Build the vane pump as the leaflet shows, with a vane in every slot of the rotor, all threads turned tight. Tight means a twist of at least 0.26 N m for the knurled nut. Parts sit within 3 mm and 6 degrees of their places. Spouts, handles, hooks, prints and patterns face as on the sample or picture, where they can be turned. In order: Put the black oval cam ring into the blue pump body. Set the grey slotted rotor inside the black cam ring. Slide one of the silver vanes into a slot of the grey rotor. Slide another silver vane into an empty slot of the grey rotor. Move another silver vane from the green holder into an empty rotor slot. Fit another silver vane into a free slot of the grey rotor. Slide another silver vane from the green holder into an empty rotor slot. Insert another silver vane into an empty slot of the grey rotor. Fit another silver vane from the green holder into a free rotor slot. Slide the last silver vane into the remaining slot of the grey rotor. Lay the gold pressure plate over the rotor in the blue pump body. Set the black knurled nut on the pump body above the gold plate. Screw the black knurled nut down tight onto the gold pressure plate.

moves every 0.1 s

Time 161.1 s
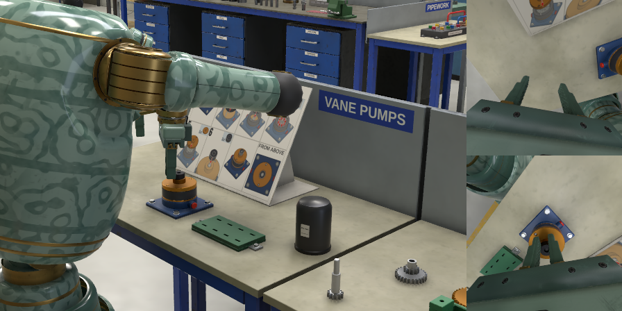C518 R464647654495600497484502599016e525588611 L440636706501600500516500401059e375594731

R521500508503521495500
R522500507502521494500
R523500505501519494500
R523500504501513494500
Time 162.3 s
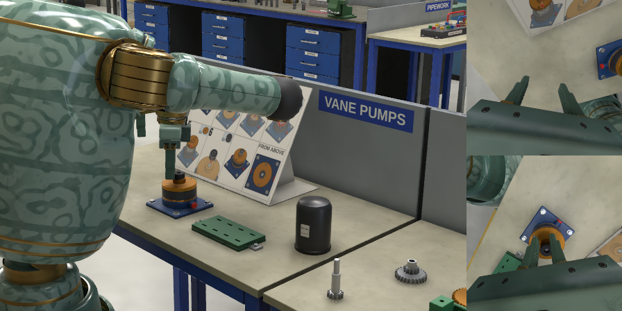C518 R464647654497600499492501600024e524590611 L441637706500600500516500401059e375594731

R502500495502478495500
R501500495501476497500
R502499495500477499500
R502499496500480499500
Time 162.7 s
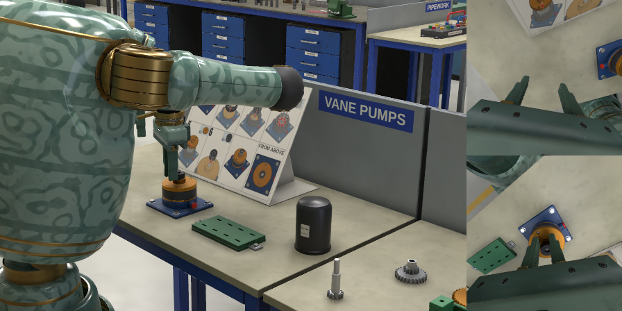C518 R465647652500600500459500591021e524585613 L441636706500600500516500401059e374594731

R502499497500484499500
R501499497500490500500
hold
hold
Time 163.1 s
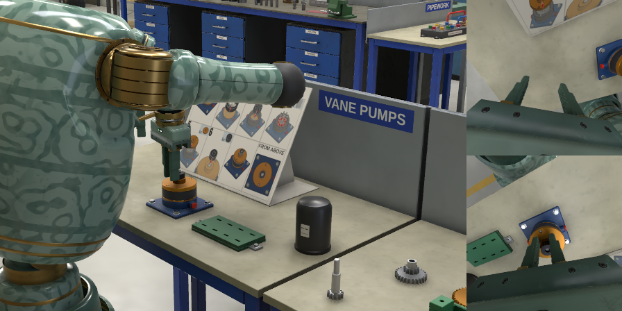C518 R465647652500600501448500585020e525584612 L441636706500600500516500401059e374594731

R501500500
hold
R501499502
R502499503499501500500
R504499504
R506500504500501499496
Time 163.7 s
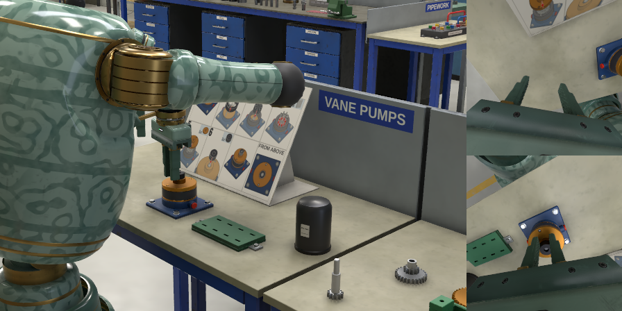C518 R465647652499600499448501585021e525583613 L441636706500600500516500401059e374594731

R506500504
R507500504
R508500505
R510500506501501498490
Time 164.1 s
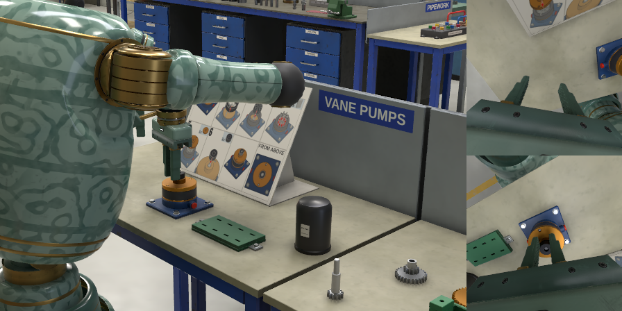C518 R465647652499600498448501585021e525584612 L440636706500600500516500401059e374594731

R511500507
R513500508502501498500
R514500509
R515500509
